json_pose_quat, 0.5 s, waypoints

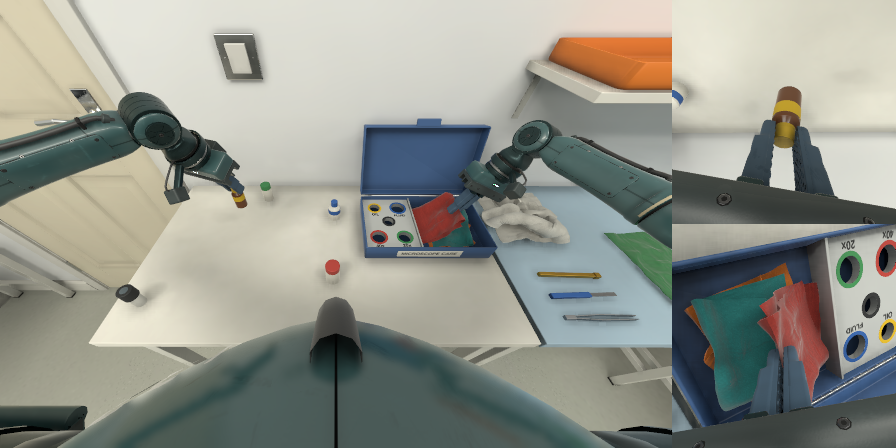R 527 -305 83, 0 42 -91, 0 91 42, 2. L 526 238 158, 40 -16 -90, 35 94 0, 18. Base. Head 0 48. Camera 108 0 492, 67 0 -74, 0 -100 0
{"right": {"position": [0.527, -0.305, 0.083], "rotation": [0.000, 0.001, 0.977, 0.214], "gripper": 0.002}, "left": {"position": [0.526, 0.238, 0.158], "rotation": [0.217, 0.173, 0.960, -0.042], "gripper": 0.018}, "base": [0.000, 0.000, 0.000], "head": [0.000, 0.838]}

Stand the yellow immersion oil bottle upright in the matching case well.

{"right": {"position": [0.527, -0.315, 0.076], "rotation": [0.003, 0.004, 0.973, 0.233], "gripper": 0.001}, "left": {"position": [0.525, 0.238, 0.158], "gripper": 0.015}, "head": [-0.002, 0.836]}
